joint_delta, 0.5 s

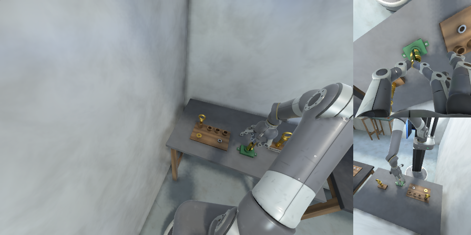R joints 37 43 12 95 -23 49 -77, 582 -268 142, 2 1 -100, 72 70 2, 0, tips 0 -13 175, 30 94 176, 0 9 178, -30 95 176. Torso joints 837. Base. Camera 19 166 906, 68 9 -73, 13 -99 0

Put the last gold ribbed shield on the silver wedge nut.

R501511503501509480508501t500507497m500488495r500500500 B500500500
